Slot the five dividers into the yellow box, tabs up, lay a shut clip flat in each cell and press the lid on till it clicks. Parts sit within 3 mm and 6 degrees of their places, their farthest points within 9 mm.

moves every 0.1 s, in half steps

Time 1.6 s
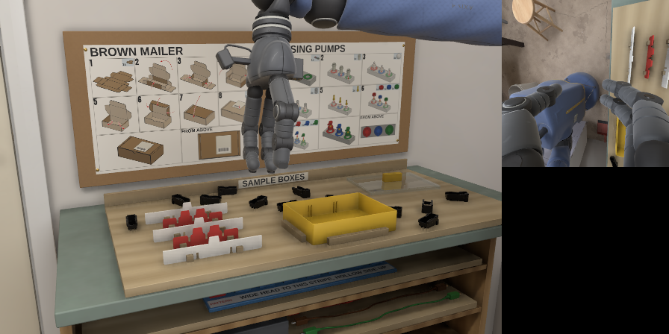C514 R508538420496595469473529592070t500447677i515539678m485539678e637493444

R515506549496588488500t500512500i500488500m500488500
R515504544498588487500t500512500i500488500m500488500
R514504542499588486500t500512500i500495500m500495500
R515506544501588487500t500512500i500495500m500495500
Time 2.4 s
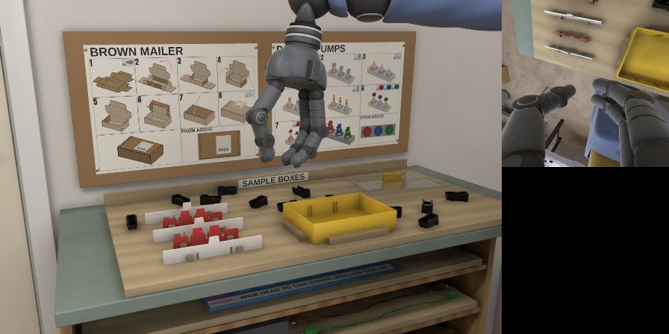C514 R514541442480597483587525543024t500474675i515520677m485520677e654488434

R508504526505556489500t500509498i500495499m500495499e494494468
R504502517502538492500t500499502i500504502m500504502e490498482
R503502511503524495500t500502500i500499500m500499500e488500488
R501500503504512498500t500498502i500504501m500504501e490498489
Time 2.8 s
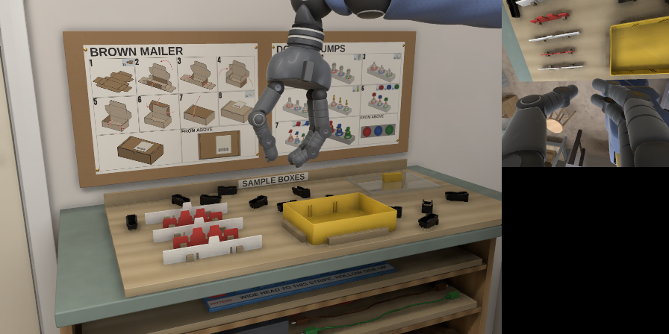C514 R516542447481598489596521519022t500476676i515521678m485521678e653487430

hold
R498498496501500498500
hold
hold
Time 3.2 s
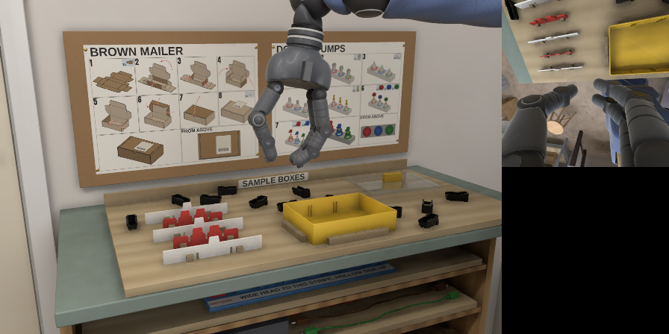C514 R516542447482598490596520519026t500475677i515523678m485523678e653487429

hold
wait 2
Re500492504
hold
Re502484508
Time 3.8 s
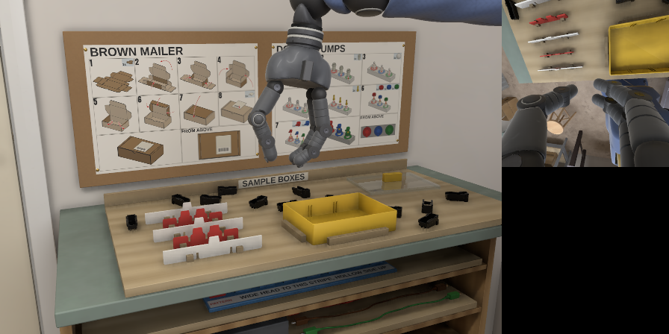C514 R516542446482598490596520519026t500475677i515523678m485523678e653486430

Re502484508
Re501482510
R499502497e501484510
Re503480511
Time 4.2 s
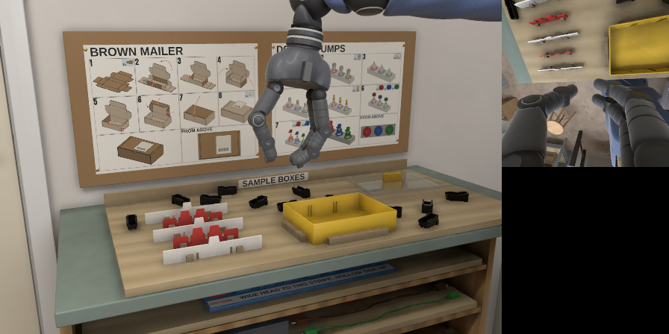C514 R516542447482598489596520519026t500475677i515523678m485523678e653482431

Re503476511
Re502476513
Re502474513
Re501472514
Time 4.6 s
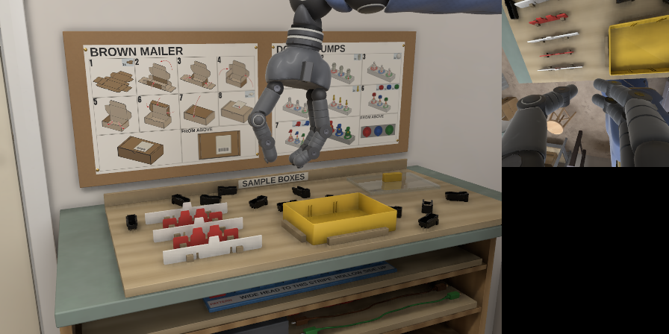C514 R516542447482598490596520519026t500475677i515523678m485523678e653477433

Re502470515
Re501468517
Re499468516
Re499466516
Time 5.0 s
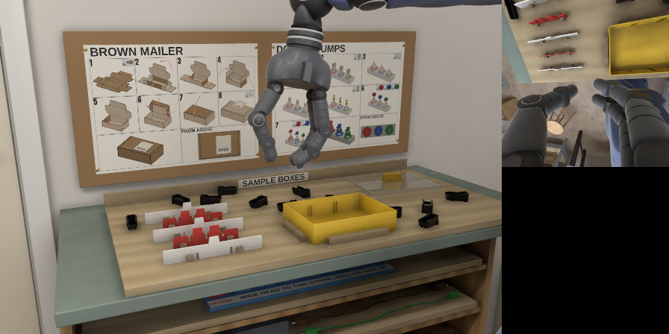C514 R516542447482598490596520519026t500475677i515523678m485523678e654470436

Re499464516
Re499462516
Re498462518
Re497462520
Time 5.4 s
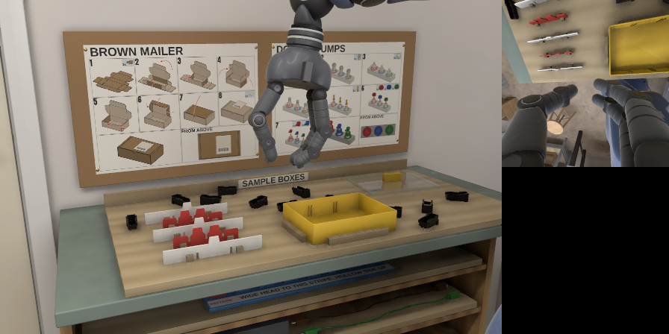C514 R516542447482598490596520519026t500475677i515523678m485523678e653462439

Re496462518
R500498496e497462517
R500498496e497462517
Re494462517
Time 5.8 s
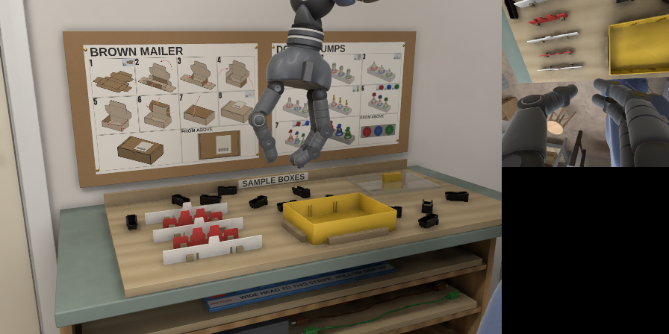C514 R516542446482598490596520519026t500475677i515523678m485523678e653454442

Re494462517
Re492464516
Re492464516
Re492464516
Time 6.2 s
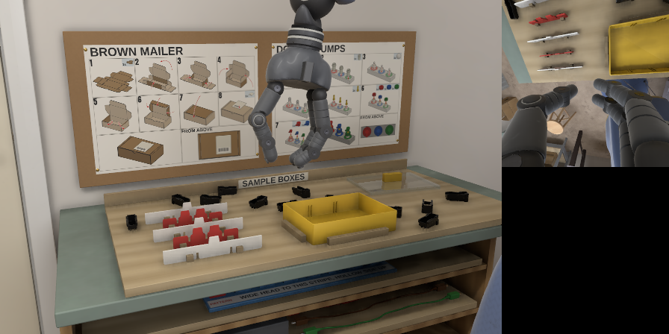C514 R516542447482598490596520519026t500475677i515523678m485523678e651447445

Re492464516
Re491464515
Re491464515
Re491464515
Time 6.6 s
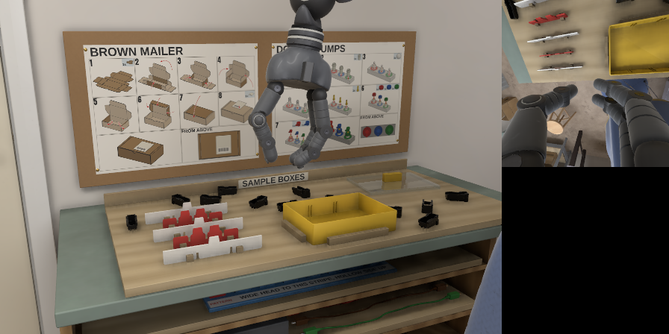C514 R516542447482598490596520519026t500475677i515523678m485523678e649439448

Re490464517
Re488464516
Re488464516
R500498496e488466516
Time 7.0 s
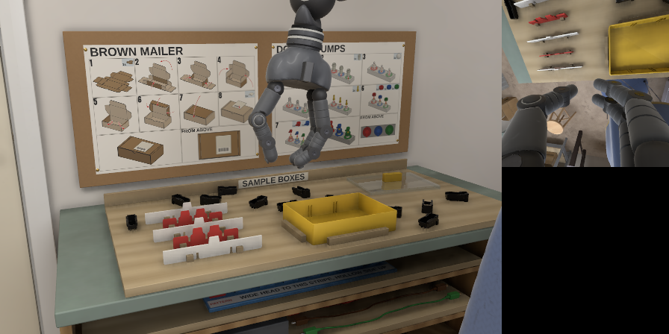C514 R516543447482598490596519519026t500475677i515523678m485523678e646431451

Re488466516
Re486466515
Re484466514
Re484466514
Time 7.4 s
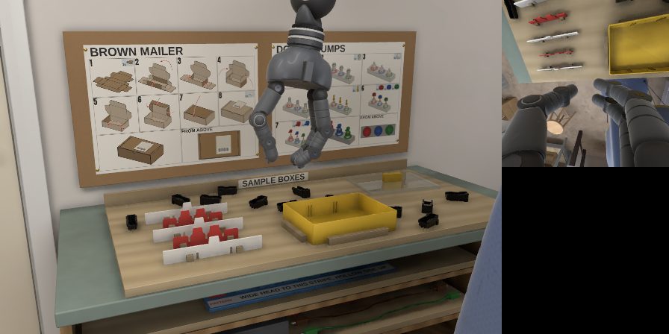C514 R516542447482598490596519519026t500475677i515523678m485523678e643424454

Re484466514
Re484466514
Re483468516
Re483468516
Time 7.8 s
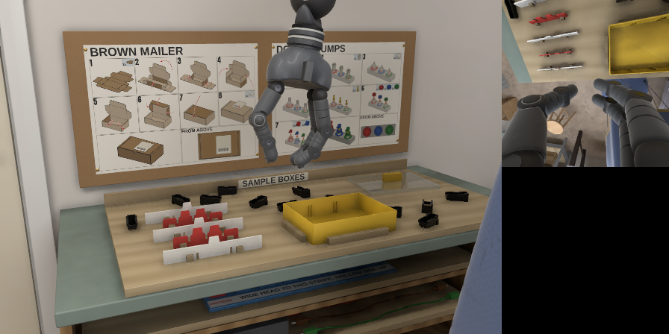C514 R516542447482598490596519519026t500475677i515523678m485523678e640417456

R499498497e482468515
R499496497e483468513
Re483470513
Re484474511
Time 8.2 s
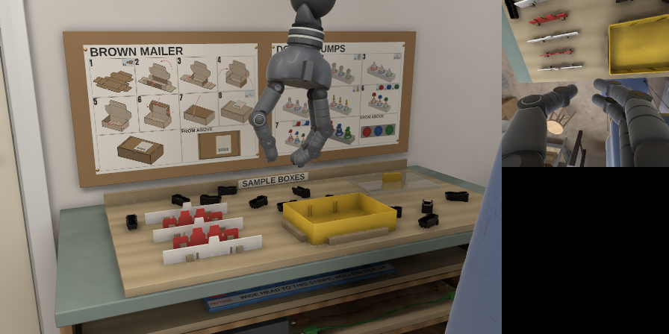C514 R516542447482598490596519519026t500475677i515523678m485523678e636410459

Re484478511
Re487480511
Re489482510
Re490486508
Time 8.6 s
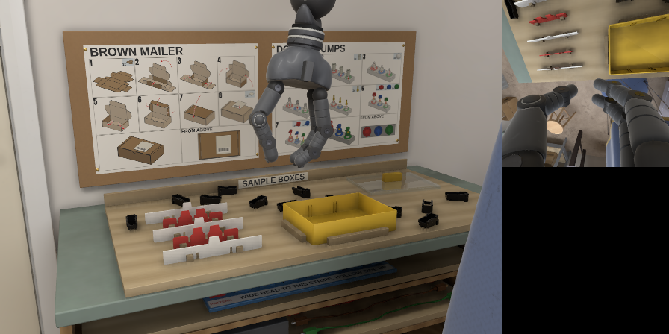C514 R516542447482598490596519519026t500475677i515523678m485523678e633406460

Re491488506
R499496497e491488506
Re493490507
hold
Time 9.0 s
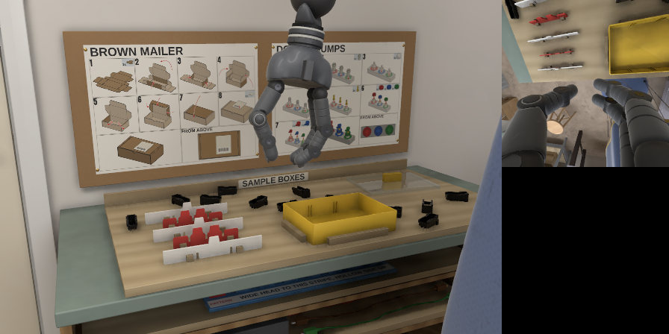C514 R516542447482598490596519519026t500475677i515523678m485523678e631403461

Re494494506
hold
hold
hold
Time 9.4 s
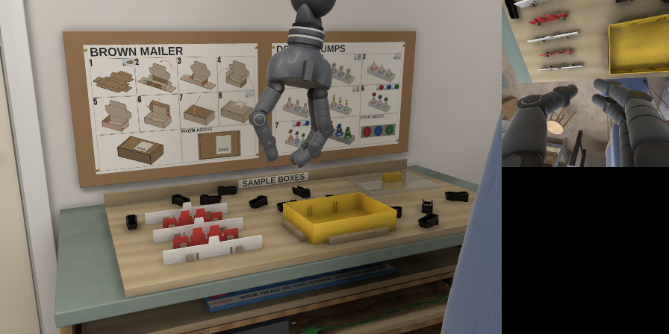C514 R516542447482598490596519519026t500475677i515523678m485523678e630402462

hold
hold
R498498496
hold
R499498497
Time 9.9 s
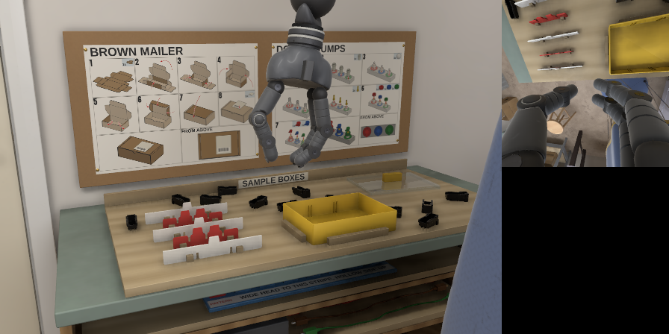C514 R516542446482598490596519519026t500475677i515523678m485523678e630402462

R500498500
R502498501 B499502500
R505498503 B498503501
R505498503 B498504501
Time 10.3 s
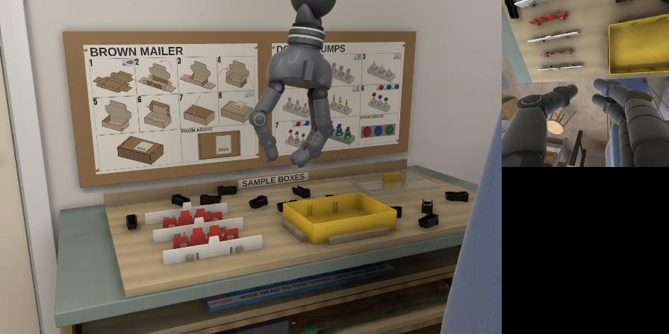C514 R516542446482598490596519519026t500475677i515523678m485523678e631402462

R507498507 B498505501
R509498512 B497507501
R511498513500502500500 B496508502
R512498515 B495508502
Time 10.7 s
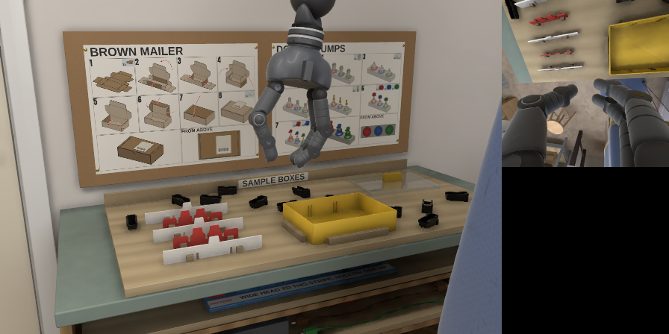C514 R516542447482598490596520519026t500475677i515523678m485523678e630402461

R514498516e515496507 B495509502
R517498518e516496505 B495510503
R518498520500502500500e519498507 B495511503
R519498523 B494512503
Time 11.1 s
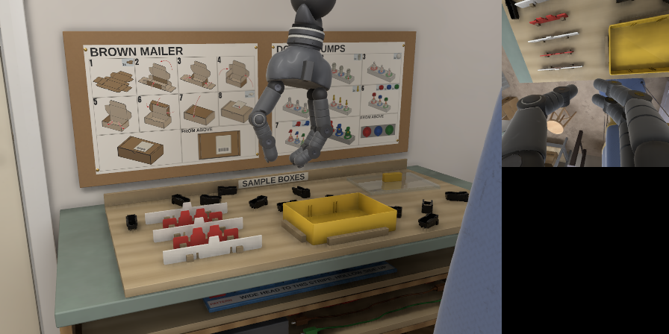C514 R516542447482598490596520519026t500475677i515523678m485523678e630402459

R520496524 B493513503
R521498523 B493514503
R522498525 B493514503
R521498527500502500500 B493515504
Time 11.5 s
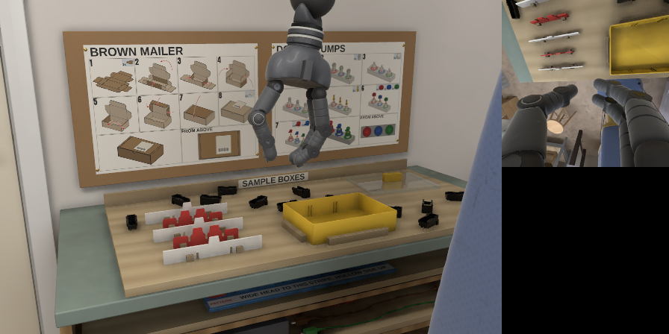C514 R515542447482598489596520519026t500475677i515523678m485523678e630402456

R524498529 B492515504
R523500528503502499500 B492515503
R524498529503502499500e522498502 B492515503
R525498527e523498505 B492516504
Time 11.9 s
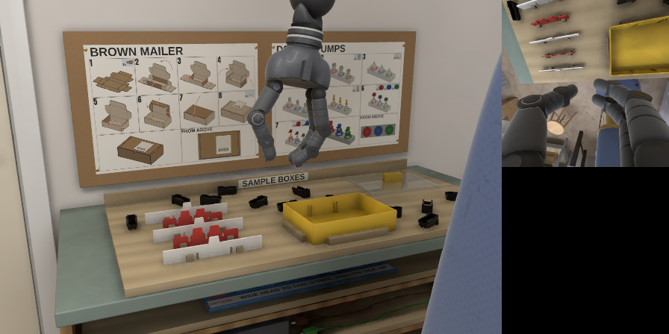C514 R515542447482598490596520519026t500475677i515523678m485523678e630402453

R525498527e524500507 B492516504
R524498529500502500500e523502509 B492516504
R524498529 B492515504
R524498529 B492515504
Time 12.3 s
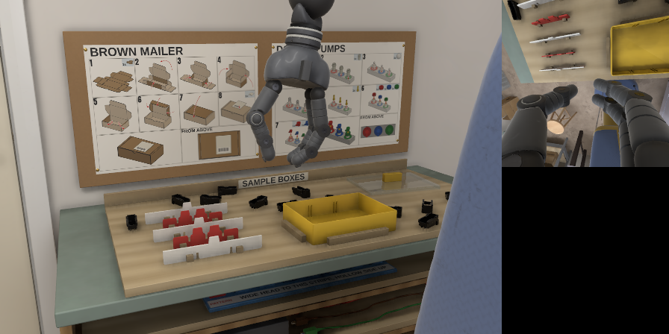C514 R515542447481598490596520519026t500475677i515523678m485523678e630402449

R524498526501502498500 B492515503
R522498525 B493515503
R520498524 B493514503
R519498526500502500500 B493513503
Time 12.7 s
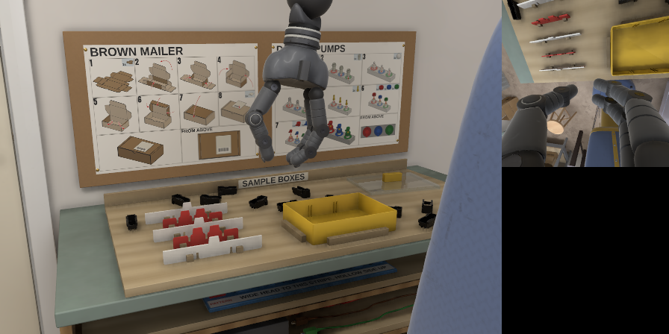C514 R514542447482598490596520519026t500475677i515523678m485523678e629402446

R520498524e520502503 B493512503
R520498521e516500501 B494512503
R516498517 B495511503
R514498516 B495510502
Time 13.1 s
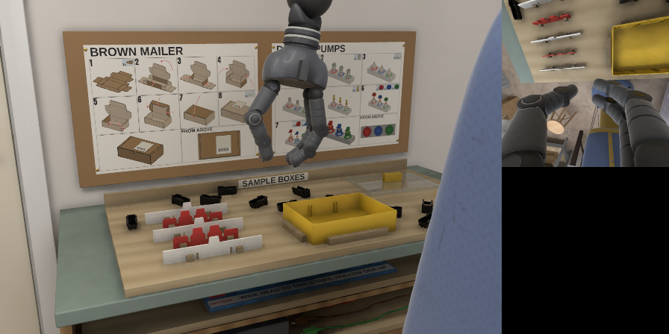C514 R514542447482598489596520519026t500475677i515523678m485523678e629403442

R514498516 B495509502
R514496516500502500500 B496508502
R512496512 B496507502
R508498510 B497506502
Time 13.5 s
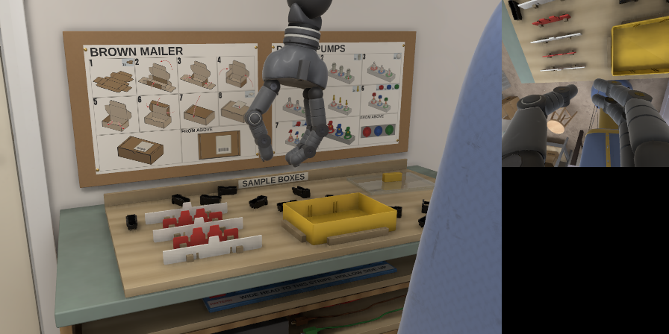C514 R514542447482598489596520519026t500475677i515523678m485523678e629403440

R506498506 B498505501
R504498505 B498504501
B498503500
R501498498
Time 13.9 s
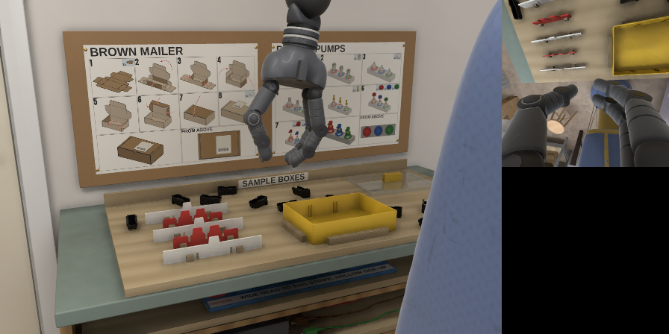C514 R514542446482598489596520519026t500475677i515523678m485523678e629403439

hold
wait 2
R499498497
hold
hold
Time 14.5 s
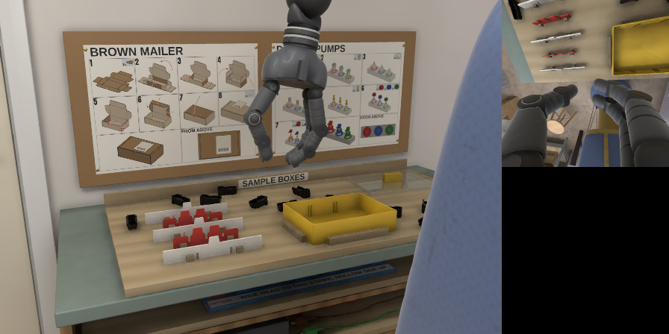C514 R514542447482598489596520519026t500475677i515523678m485523678e629403439

hold
R489504498e492510516
R481510500e486520531
R477516500498506499500e481524538
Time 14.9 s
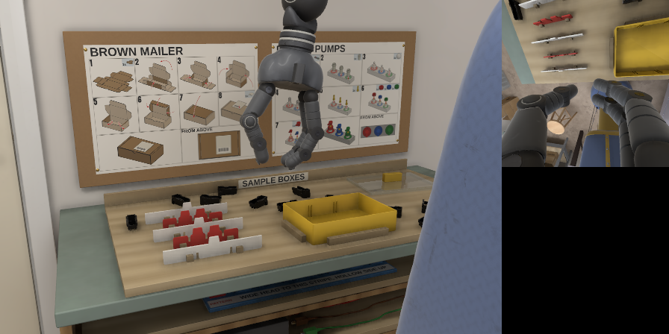C514 R512544447482598489596520519026t500475677i515523678m485523678e627405442

R477516500498514499500e483526539
R477514500499522497500e485532547
R477514500498528496500e485538552
R477514500498532496500e480532540
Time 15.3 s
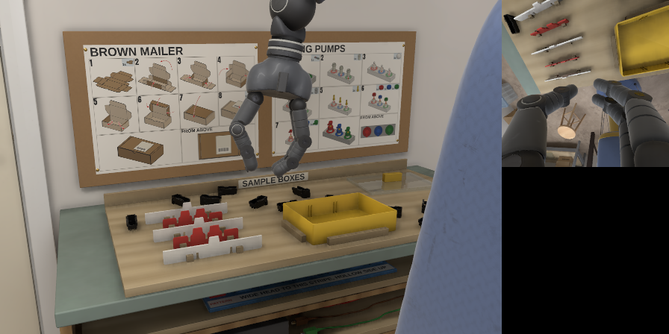C514 R507548448482598490598518502026t500475677i515523678m485523678e624411451

R475514499498532496500e474520524
R476514497498532496500e470512514
R476514497498532496500
R477516500499532494500
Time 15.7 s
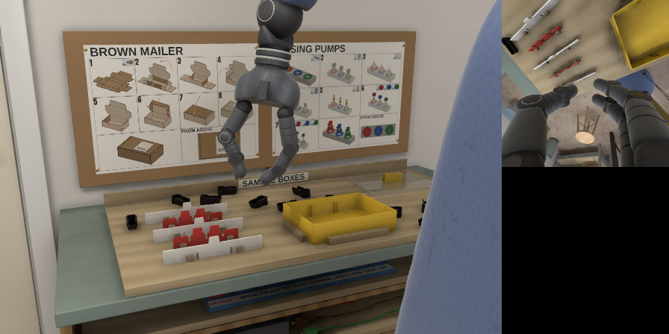C514 R502551448483598492596515478026t500475677i515523678m485523678e618414454

R476514501499532494500
R477514500499532494500
R477514500499532494500
R477514500499532494500
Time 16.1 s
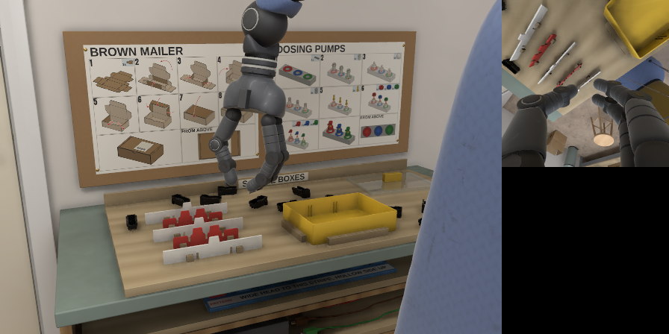C514 R498554449485599494590511458026t500475677i515523678m485523678e610417456

R475514499499532494500e461512502
R475516499500530493500
R475514499501530494500
R477514500501532494500
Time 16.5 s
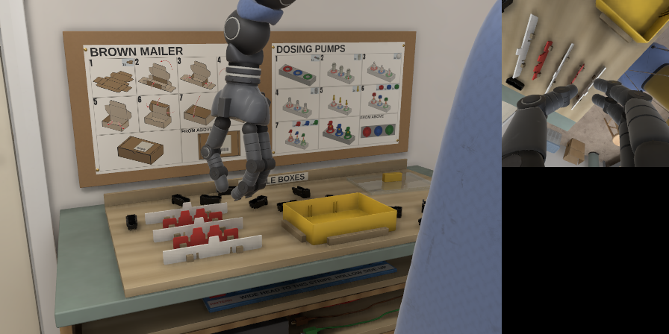C514 R492558449489599497577507437026t500475677i515523678m485523678e602419456

R477516500500532493500
R477516500500532493500
R476514501500532493500
R477514500500530493500e456514499
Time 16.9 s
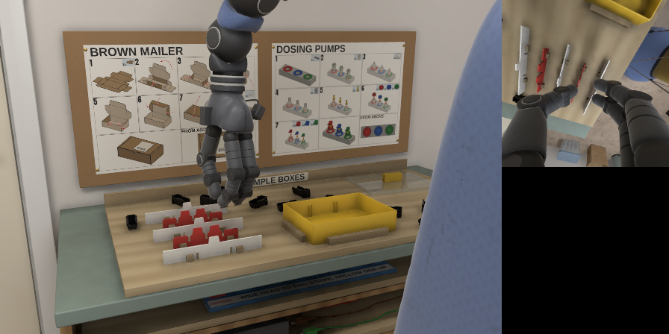C514 R488561450493600498563503422026t500475677i515523678m485523678e593422457

R475516499500530493500
R476514497502530492500
R477516500502530492500
R478518501501522494500
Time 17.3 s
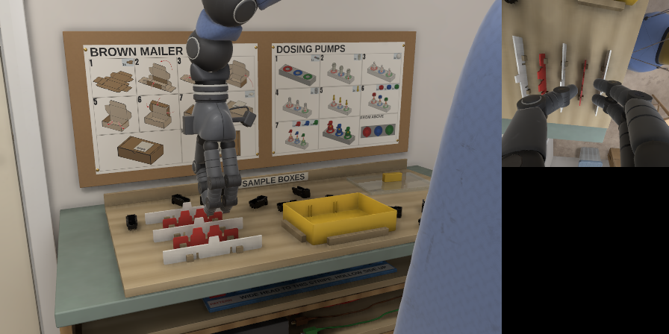C514 R483565450499600499542500409026t500475677i515523678m485523678e584425456

R478518501500514496500
R482520498501508498500
R485520498
hold
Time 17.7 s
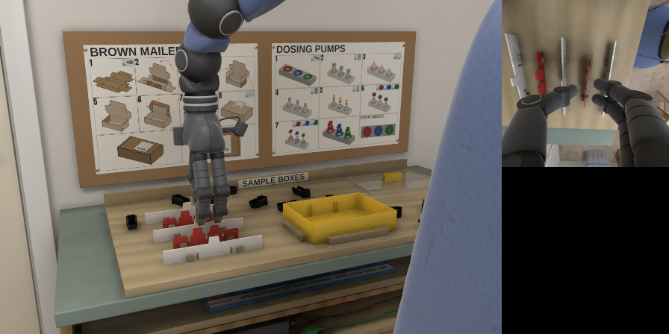C514 R480570451500600500537499407026t500475677i515523678m485523678e578429457

R497502498
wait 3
R499498497
R499496494
hold
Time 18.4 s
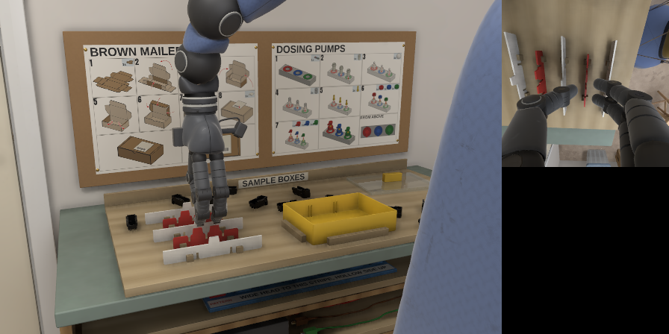C514 R480570451500600500538500407026t500475677i515523678m485523678e578430457

hold
hold
R501510498t500506500i500495500m500495500
R501522498
R502532497t500506500i500495500m500495500e488516509
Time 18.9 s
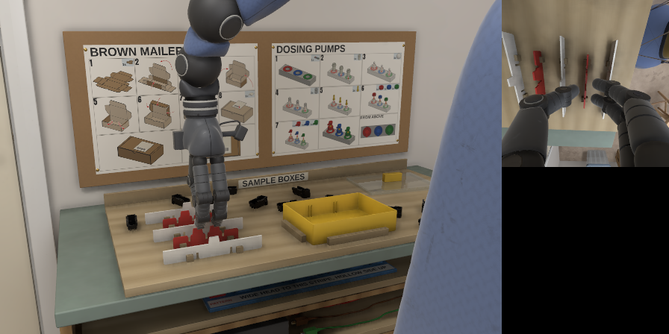C514 R480572450500600500538500407018t500479677i515520678m485520678e577431458

R502536497t500506500i500495500m500495500
R501532498t500506500i500495500m500495500
R498524499t500506500i500495500m500495500
R499512497t500506500i500495500m500495500
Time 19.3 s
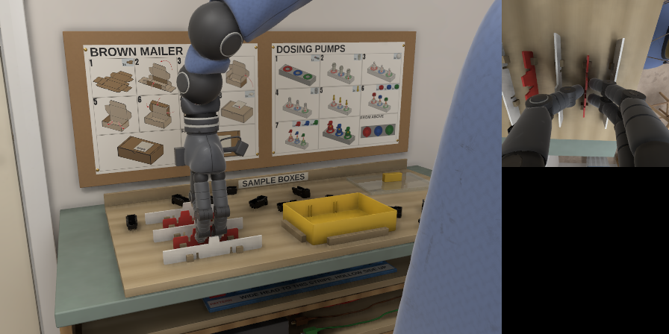C514 R480578450500600500538500407008t500485677i515515678m485515678e575434459

Rt500506500i500495500m500495500
Ri500495500m500495500
Rt500505498i500497499m500497499
Rt500515492i500490495m500490495
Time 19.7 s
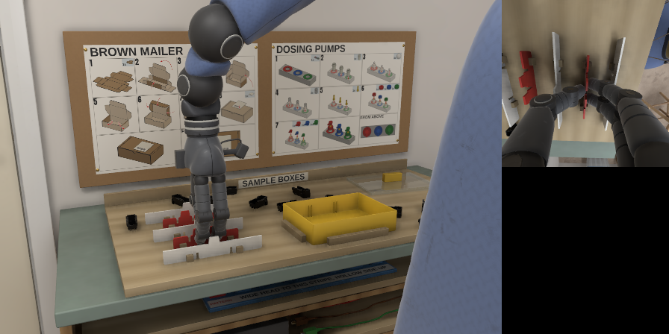C514 R480579450500600500538500407000t500489678i515511679m485511679e575434460

R498496499t500524486i500483491m500483491
R498486499t500526485i500480490m500480490
R499474497
R501456498
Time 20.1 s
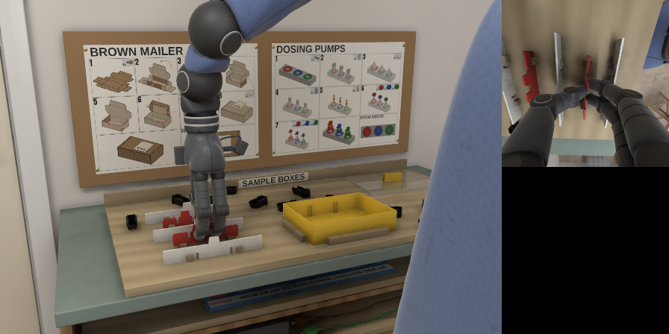C514 R480577450500600500538500407000t500492676i515511678m485511678e575433459

R503444499500502500500e521472485
R514444504500512500500
R526454507500522500500
R541470513500530500500
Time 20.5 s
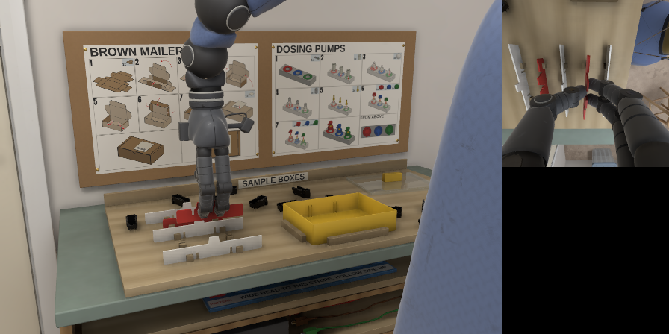C514 R483566451500600500530500405000t500492676i515511678m485511678e583428458

R551484517500534500500
R554494519500536500500e553504528
R552496518498538499500e554506526
R552498518498538499500e554508526
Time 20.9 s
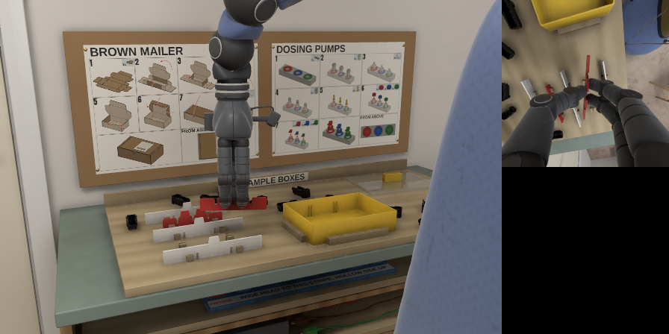C514 R494564456499600500504500400000t500492676i515511678m485511678e594428463

R555498517500538500500e556508527
R554498519500538500500e556508527
R553498516498536499500e555510525
R552498518498536499500e556510523
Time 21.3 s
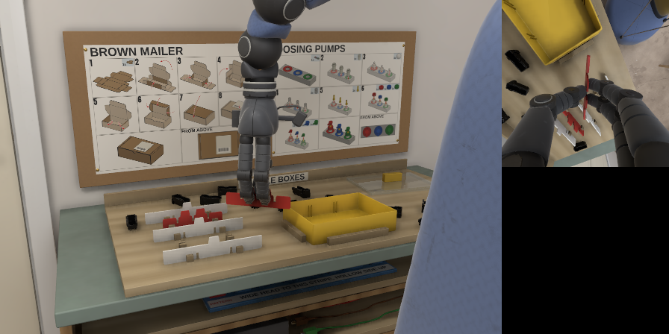C514 R504564459498600499480499402000t500492676i515511678m485511678e607429468

R552498518500538500500e557510521
R554496519500538500500e558510519
R555498517498538499500e558512519
R554498519498538499500e560512518
